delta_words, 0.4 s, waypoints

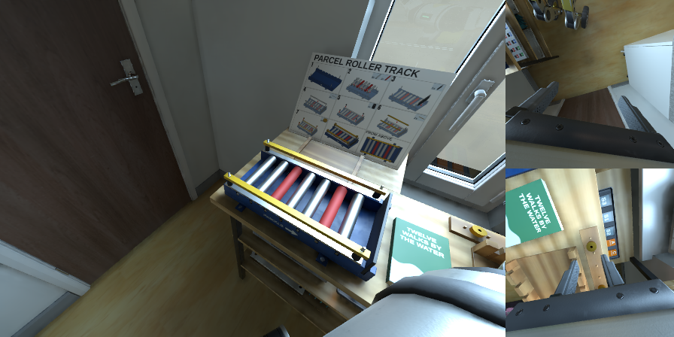R 552 334 223, -1 100 0, 59 0 81, 41. L -428 108 84, 0 100 0, -92 0 -39, 110. Base. Head -23 44. Camera 448, 0 69 73, 100 0 0

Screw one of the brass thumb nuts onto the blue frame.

R right 8 down 48 tipaway 0 L right 0 B500500500 E500500
